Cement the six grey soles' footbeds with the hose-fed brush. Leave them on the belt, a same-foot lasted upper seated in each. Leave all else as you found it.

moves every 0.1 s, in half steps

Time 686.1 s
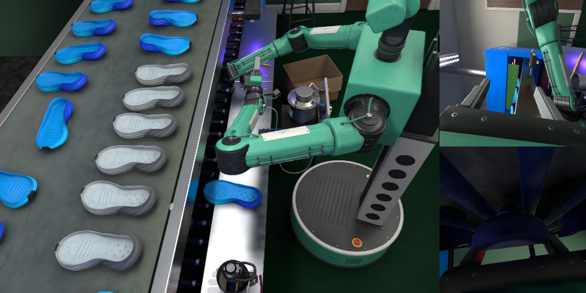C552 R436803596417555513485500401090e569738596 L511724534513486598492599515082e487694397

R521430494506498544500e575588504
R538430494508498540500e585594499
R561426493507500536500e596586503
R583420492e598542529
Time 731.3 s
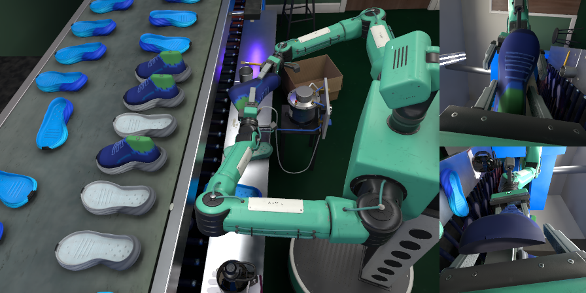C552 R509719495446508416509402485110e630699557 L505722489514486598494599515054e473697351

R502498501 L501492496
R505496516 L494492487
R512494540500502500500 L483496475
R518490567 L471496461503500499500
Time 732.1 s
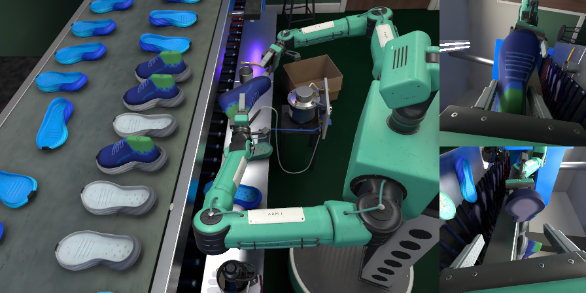C552 R511720514441516421511404473110e636699556 L494717478506482598507598518054e472697337

R454542506551522517500e491498503 L449414462514472433500e502482469
R448548478545520523500e475504504 L449410462514470427500
R445550456533516528500e458514505 L449412464514470427500
R441552432518508534500e439534505 L442424466513468429500
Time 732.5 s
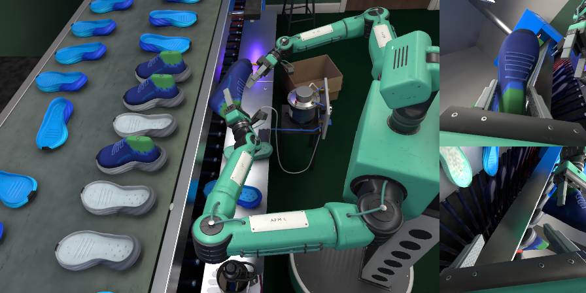C552 R502728513429528435518418446110e632699557 L484703472477478595544585530054e473690331

R441552413509502537500 L435434468515468429500
R440554402502498539500e423588495 L425446471515466429500
R442554396500496538500e417606485 L418454473515466431500
R441554394501498536500e419626471 L413458475515464431500
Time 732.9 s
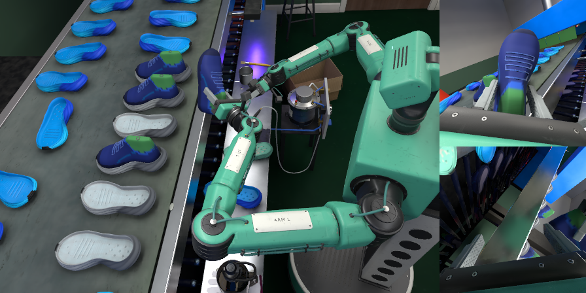C552 R489739495423511437537428441110e617715556 L469691465446491584570551551054e474682331

R443556394504500533500e424638456 L413464477515464431500
R442558396513506525500 L413468483517462432500
R441560398522516516500 L411468489520460435500
R441564400530526504500 L410470497522458436500
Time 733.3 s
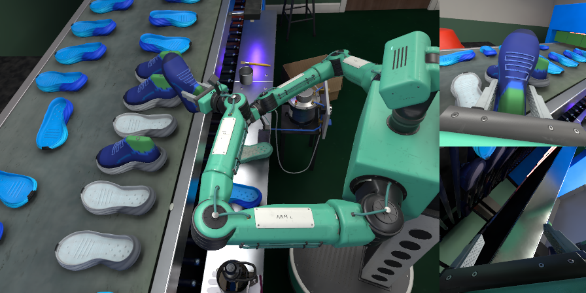C552 R476752474421499439550441437110e602742545 L450685462427517566568509573054e475676335

R440568402538532494500 L412472504525458439500
R439566404542538487500e419586414 L412472511525456439500
R441566406545542486500e411586394 L411474513525456439500
R441568406546542484500e403578379 L417474514524456441500
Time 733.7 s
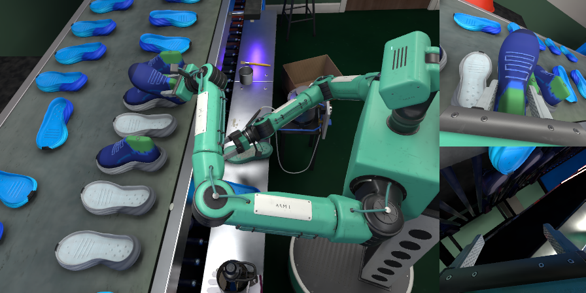C552 R462768452408520466525462411110e587761527 L429681464424549544530467589054e475674348

R442564409547542484500e399562367 L426476513524460447500
R445560412545540486500 L446480511519470462500
R453554421540536486500 L466484506512480477500
R465538440530528491500 L487488502506490489500
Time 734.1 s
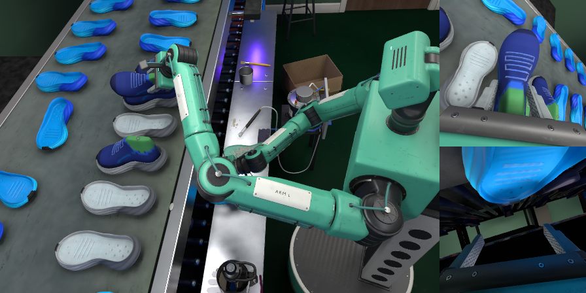C552 R450782434407536500496491401110e568772499 L416678466433566534496452587054e478672362

R479520461521518494500
R493508483509510497500
hold
hold
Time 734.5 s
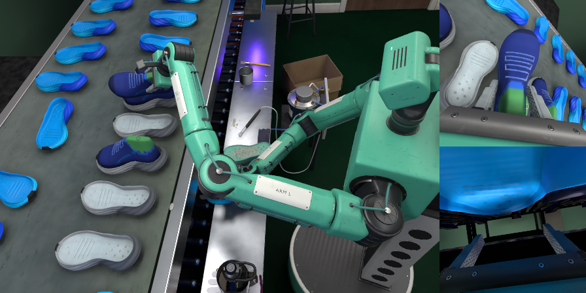C552 R447786429408538512487500401110e562772490 L415677466434567534494451587054e478671364

R500496500
R496498501 L499498496497500503500
R473512504 L475518479479508506500
R449528508500502500500 L448540461457516509500
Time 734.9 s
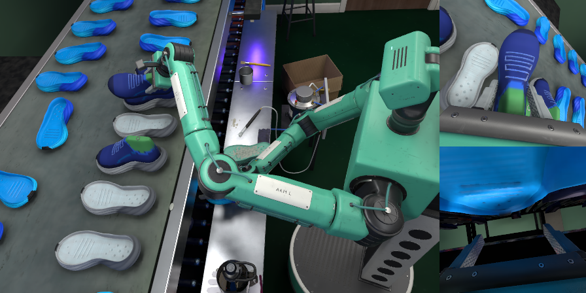C552 R446786429408538512487500401110e561772489 L415678466434568532495453588054e478671364

R426542513499504489500 L427560446441522512500
R415548516498502476500 L430566445441522514500
R413546515494502462500 L458560456454516510500
R417544514492500455500 L490546473472510508500
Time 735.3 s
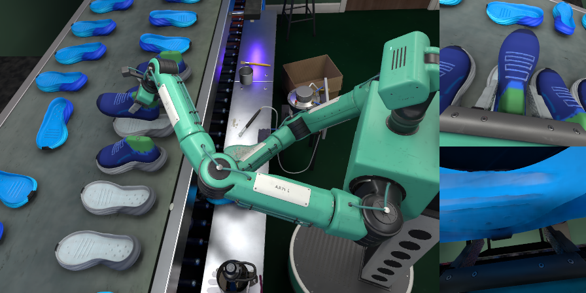C552 R427797432415552513485500401110e550765480 L399693454432572513512494599054e478674366

R424540513494500462500 L522528486
R435540512496500473500 L540514492
R455536508498500487500 L548502495e496496482
R475528506 L550498496500500500500
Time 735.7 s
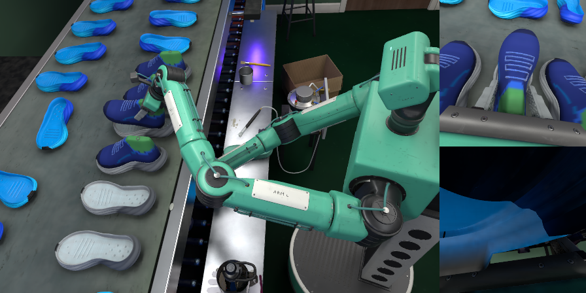C552 R413806434428568511485500401110e537752467 L405699452432572511515499599054e476676361

R490520505 L541500497497500495500
R497508501500498500460 L529508501498500487500
R499506502500500500460 L508518503497500478500
R499506504500500500460 L491526503496500469500
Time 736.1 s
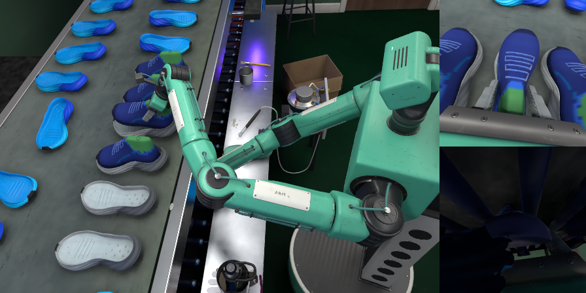C552 R411808434428569511486500401090e536751464 L410701452439579509515500599054e476676361

R499504502499500502460 L486528504496500469500
R499504504501500503490 L490526505498502476500
R499504502501500503490 L492520506497502484500
R499504502500500500490 L490520505497504489500
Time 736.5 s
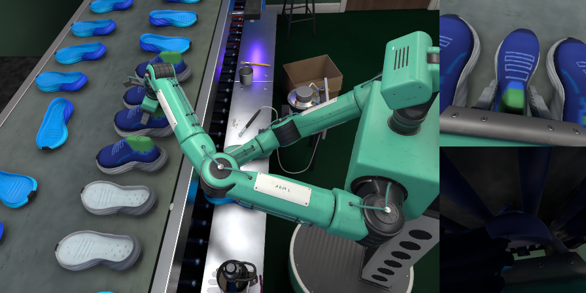C552 R411808434428569511486500401090e535750463 L408704452453588507514499599054e478677369

L487522508499504491500
L487522508499504496500
L492508506
hold
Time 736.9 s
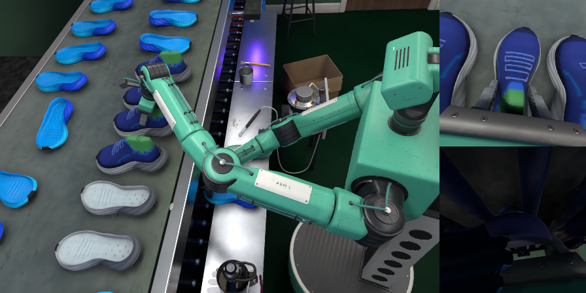C552 R411808434428569510486500401090e535750463 L406706452458590507516500599054e479678373

hold
R492474504504500520500 L494512504500502500528
R488444504507500542500 L497508503
R493416502510500558500 L505492504
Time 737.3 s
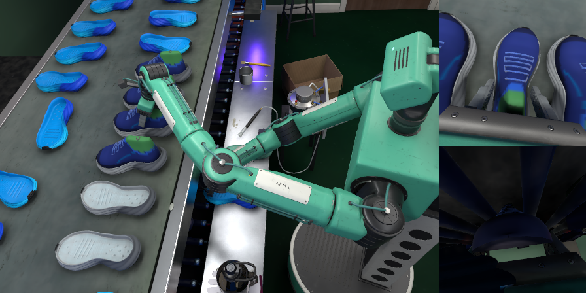C552 R410804435420558513485501401090e537753467 L406706453458590508517499599078e479678373

R508410496509500562500 L519468500499500502500
R521408494510500565500 L537434498498502506500
R534410492511498563500 L553414494497506509500
R556420489508498547500 L563416500491516520500e504454474
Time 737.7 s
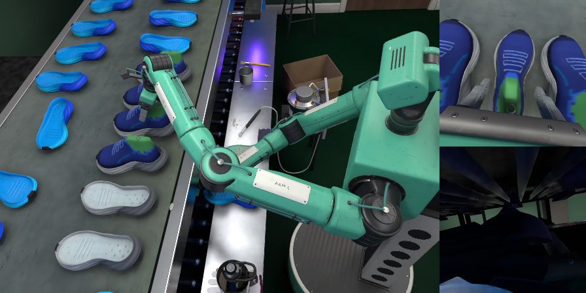C552 R412789435404523515484500401090e546762475 L410698453456590508519501598082e479672369

R573432491504498527500 L568430510485526533500e503460465
R592442489501500498500 L577440522480534546500e503464465
R609450490495500477500 L584446526478540554500
R621460496485496470500 L587448529475544557500
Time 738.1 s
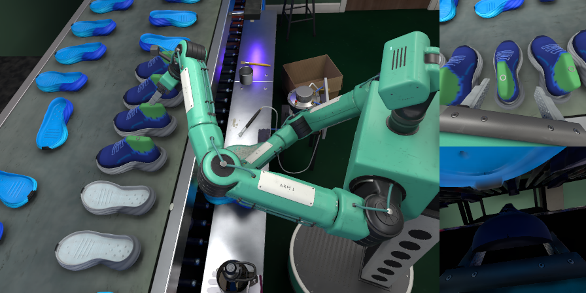C552 R432775432402516515485499401090e555768486 L426683456432573510538522590082e480664361

R623468510476490471500 L588452527475544557500
R622484526464486475500 L585470522480544554500
R617492541454482480500 L582492515484546554500
R609500558448482487500 L575520502489548551500
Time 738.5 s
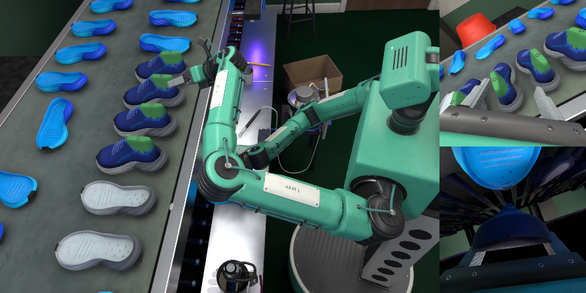C552 R457772437407537498493477403090e571771505 L444677461414544527549553569082e481658354

R599494571446482490500 L572544493494550551500
R588492584449486495500 L570566481497552547500
R578488596451488501500 L570580475499552546500
R569486608454490506500 L571588471502552545500
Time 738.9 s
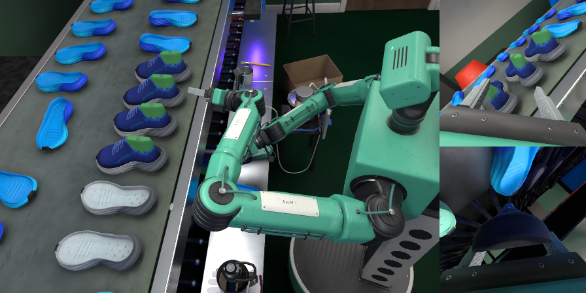C552 R474772451411538476501447415090e596765527 L457687459418518553549571551082e477666338

R563482614457492509500 L573590470502554545500
R560480617457492509500 L574590468500554544500
R558480616458492507500 L573588470500552544500
R557474614458492507500 L573582476501552547500
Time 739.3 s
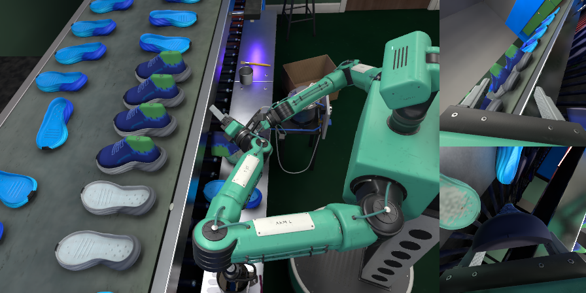C552 R489769477412522457510421439090e619747544 L474708452446493584538587532082e475683322

R553466606460490506500 L573574489499552548500e504572451
R549446588465486503500 L572560505495552551500e503548473
R544424570469482498500 L569546521493550552500
R537400540475476492500e520408522 L566530537493548552500
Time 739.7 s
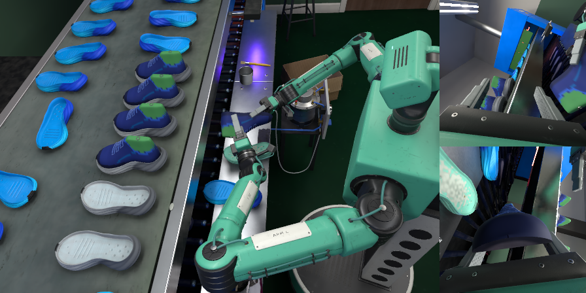C552 R498762493417510446515409460090e628721554 L488719452480483596518596521082e476695316

R530382516480472489500e516424514 L559518545492542548500
R528368499483468488500 L542506537494532536500
R525360496483466488500 L526502523497520522500
R524362491485466487500 L512498508498510512500
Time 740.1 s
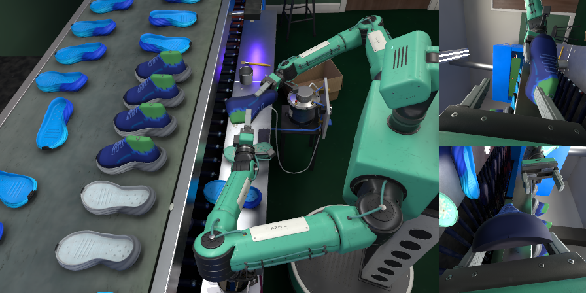C552 R506735496434509426512403478090e631706556 L499723461513486598493599515082e474694322

R522374492487470489500
R514418496491482495500 L501498496500500500500
R504462499
L503498499
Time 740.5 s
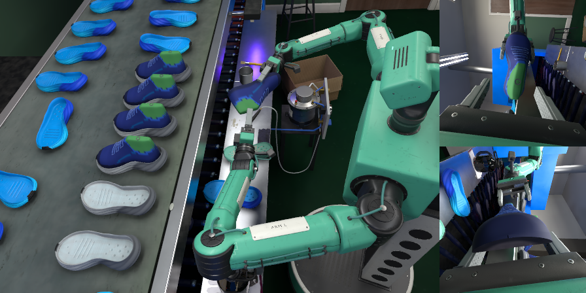C552 R510720495446509416508402484090e631702557 L500723461515487598491599514082e474693323

hold
L503498503
L508498528501500498500e494502536
L512500559499500497500e490502566
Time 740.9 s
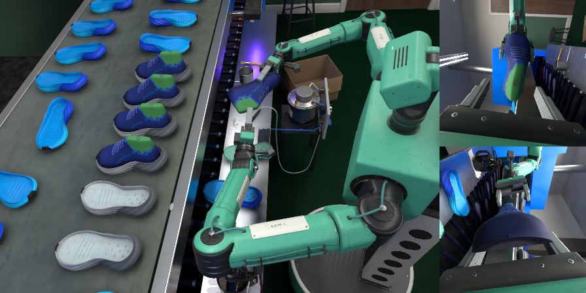C552 R509719495446509417509402484090e631702557 L500723462515487598491599514082e473694326

L514502583497500497500e491504590
L514502589497498495500e494506593
L515500581
L516498566
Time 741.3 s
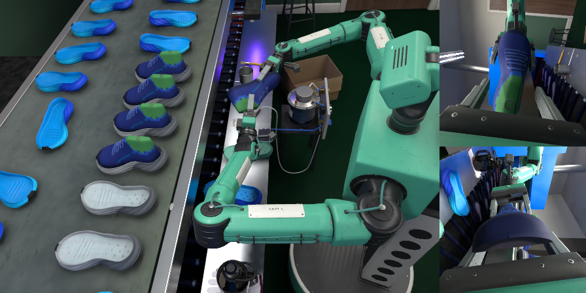C552 R509719495446509416509402484090e631702557 L503724482514488598494599513082e472695344

L510496546501500498500
L505494529501500498460
L502496513500500500460
L504496506500500500460
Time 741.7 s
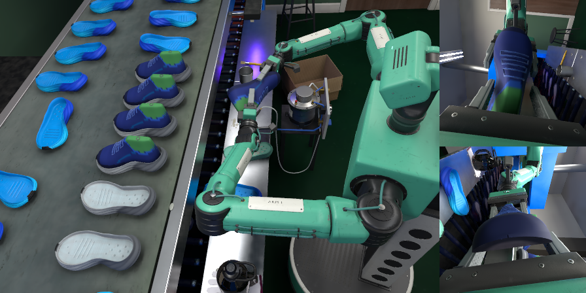C552 R509719495445509417509402484090e631702557 L504724489514488598495599513065e473696351

L506502502498500499460
L504502499497500501490
L504502499497500501490
L504502499497500501490
hold
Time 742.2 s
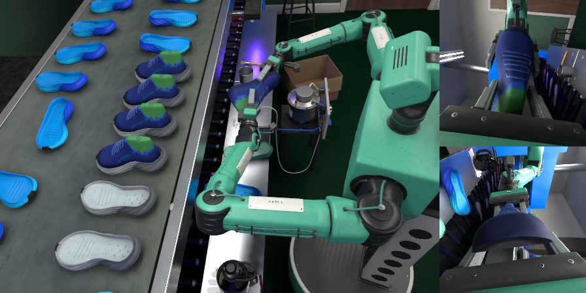C552 R509719496445509417508402484090e631702557 L504723489513487598495599514054e473696352

hold
B499504500
B496514500
B492529499
B488543499
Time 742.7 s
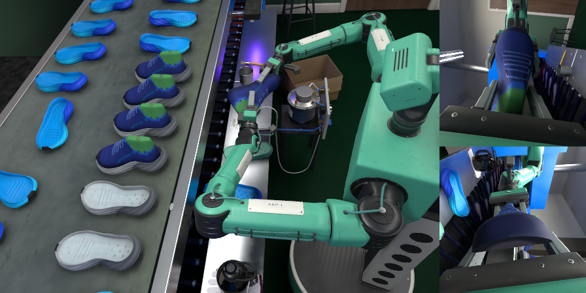C552 R509720491445509417508402484090e631702551 L503724485513488598495599513054e472696346

B485552499
B484556499
B484554499
B486547499
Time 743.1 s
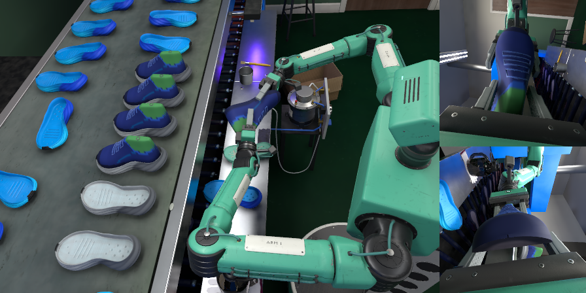C552 R506719466445509417508402483090e629702528 L501723460514487598495599514054e469696323

B490535499
B494521499
hold
hold
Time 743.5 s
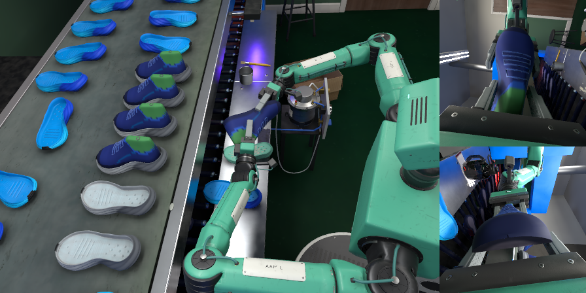C552 R505719456445510417508402483090e628702517 L500723449514487598495599514054e468696313

hold
hold
hold
hold
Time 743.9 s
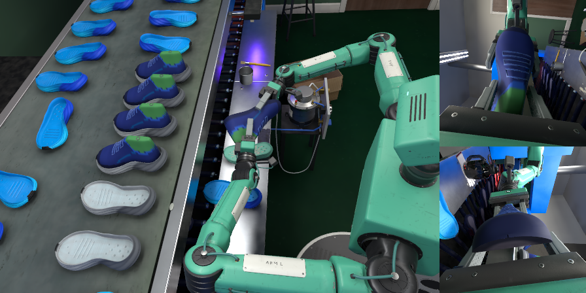C552 R506719457445509417508402484090e628702517 L500723451514487598495599514054e468696313

hold
hold
R501494492497498501520 L504502501
hold
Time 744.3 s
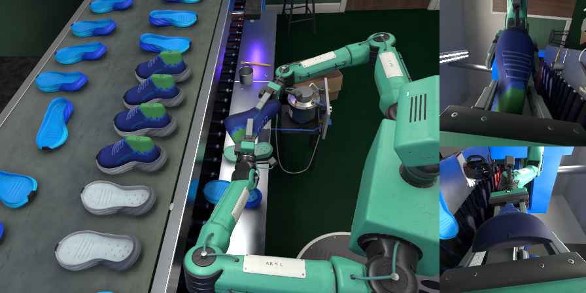C552 R506719457445509417508402484091e628702517 L500724451514487598495599513054e468696313

hold
hold
R501500498 L501494496
R506496515 L493494489
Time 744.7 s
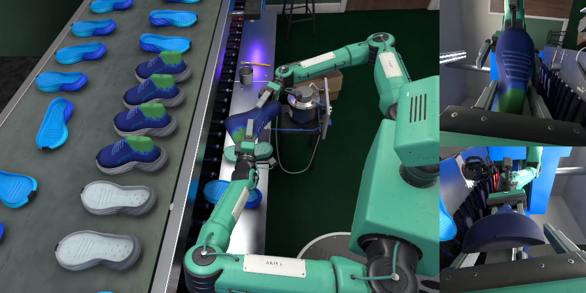C552 R506719457446508416509402485110e627702517 L500724451515489598495599512054e468695314

R511492537 L482494477
R516488565 L470494463503500497500
R519488580504502501500 L464492450504498495500
R509500575517508506500 L456472441510490484500e498508438
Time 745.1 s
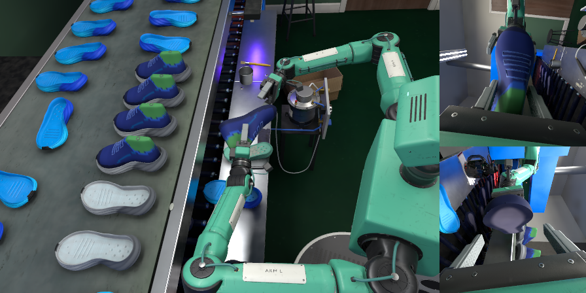C552 R508717469445508417509402484110e632701517 L495724444514489598496599512054e467696305

R490516556531514508500 L454446436516482472500e500506437
R469532530544518513500 L451418431522474454500e503504435
R455544508551522517500e491500503 L448400428525468445500e505498436
R448550480547520524500e475506504 L449392426528466442500e506490445
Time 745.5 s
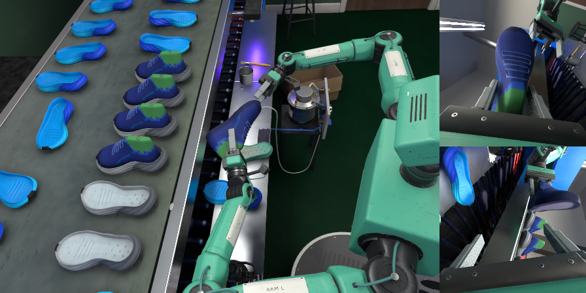C552 R504722477436523427513409460110e633700517 L485713433495477597518596523054e468696291

R443552458537516529500 L448394423529464440500e506486449
R440554434524508535500 L442404421529466438500e508488456
R440554415514502540500 L434416419530468436500e509488454
R441558404507500542500e427594492 L425430416532470435500e511494453
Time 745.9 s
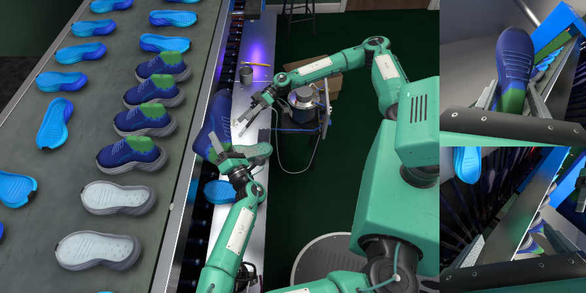C552 R490735465423519439531427439110e623708517 L471692415454471584550570552054e470693281

R441556400505498542500e423612483 L415440413534472436500e510496453
R441556398505498542500e423636466 L407454412537474434500e513498449
R442558396506498540500e429654447 L403464411537476432500e518498447
R441558398512504534500e434644433 L401466410536476432500e520494448
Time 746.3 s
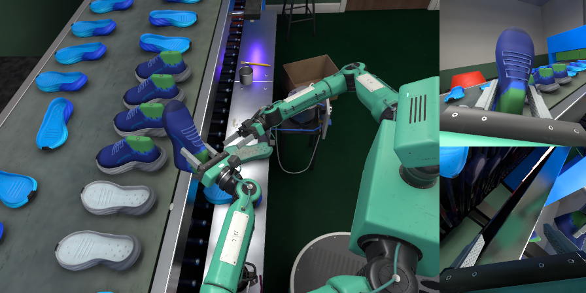C552 R477747444422498438551441438110e607734511 L452683397426484566561526575054e473691270

R441560400518512523500e436624428 L401468410535476434500e521488450
R441562400525520508500 L401474410530474434500e520482452
R440564402531528496500 L401480410527474433500e520480458
R438564403536536487500 L403482411522476434500e520474465
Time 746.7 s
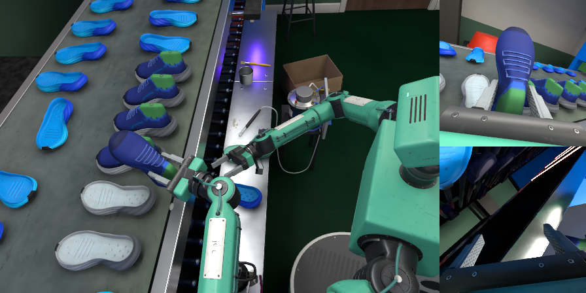C552 R466759426416499446549454425110e594755496 L433679381415509551550486585054e478687260

R439566406540542482500e408560414 L403486411518476434500
R441564406541544478500e399556399 L405488411515476436500
R442564409541544478500e394550382 L408490414513478435500
R443562413541542478500e394540370 L422490425513480443500
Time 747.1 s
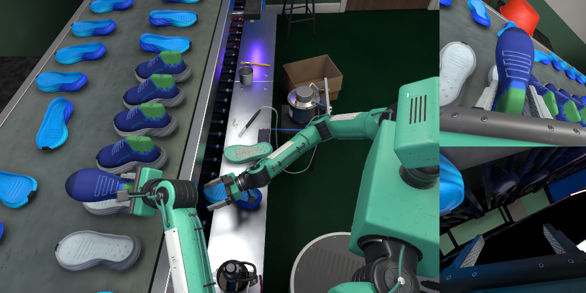C552 R451775404405525480514477404110e575768476 L410678360422550538514455588054e480682256

R447556419539540479500 L438490439511484455500
R462540437528532484500 L464492463507488473500
R478524459520522490500 L487490483502494488500
R491508484 L503492499
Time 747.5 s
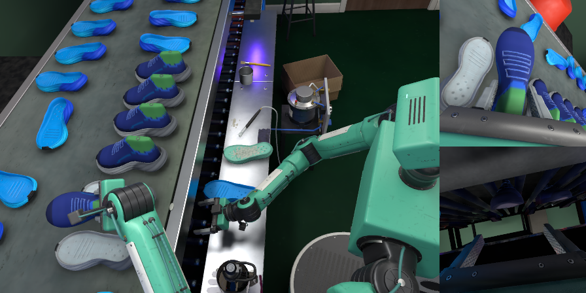C552 R442785390408537508490498400110e559772452 L400677350433566535495449586054e479680258

R499500496 L505492504
R501498503500500500500
hold
R499498502 L501498498497502501500
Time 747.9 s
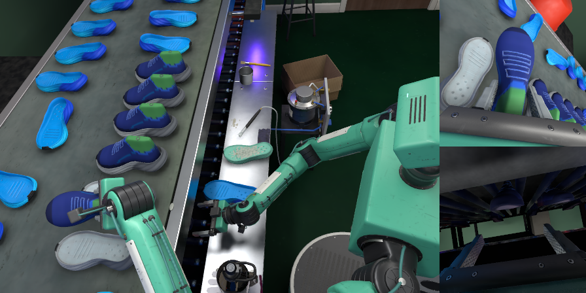C552 R442785390408538510489499401110e558772451 L400677351433566534495450586054e479679259

R478512508502500501500 L478518484480506504500
R453528516503498499500 L451542469457512509500
R430542519499498489500 L432562458441518512500
R420548519498498476500 L428570457437520511500
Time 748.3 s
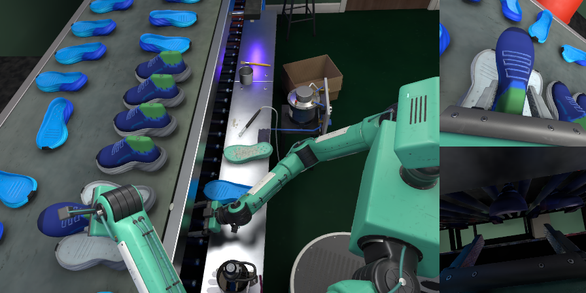C552 R433791392409541509490500401110e553769448 L391686345433571522504474597054e478680262

R417548514498500463500 L453562463451514509500
R420546513496500454500 L487550475470508507500
R434546507494500460500 L520530485486504504500
R452546505495500471500 L539514490495502503500
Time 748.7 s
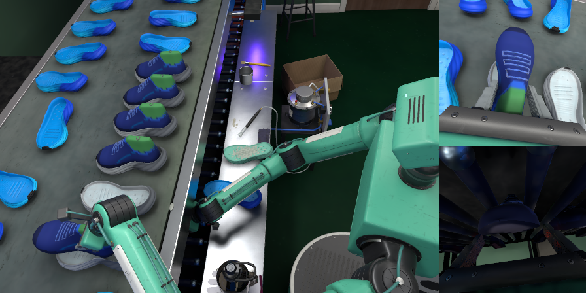C552 R415802394424564508490501400110e538757438 L385698339432573509512499599054e477682262

R473540504497500484500 L550500496
R488526504497500495460 L551498494e513498475
R497516503498502499460 L541500497499500496500
R499510502500502500460 L528506499500500487500
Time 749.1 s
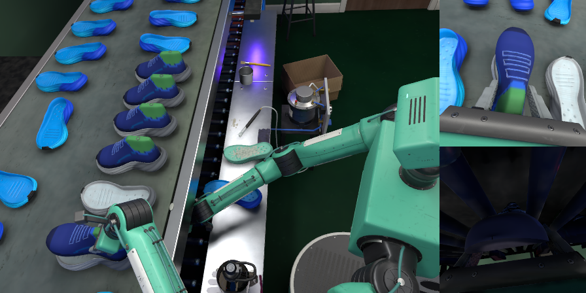C552 R411808395429570507490500400099e534753430 L393699337432573509512500599054e480682257

R499508504500500500460 L506518502498500476500
R501508504500500500490 L490524505496500469500
R501508504500500500490 L485526506495500471500
R501508503500500500490 L490524505498500476500
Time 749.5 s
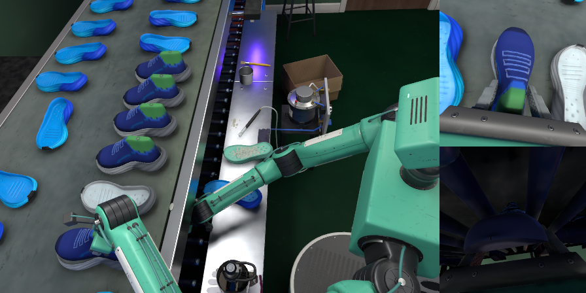C552 R411808394429570507490500401090e534753430 L393704337449586507512500599054e477682263

L491518501499500483500
R499508502 L489522501498498487500
L485524499499496491500
L483524501
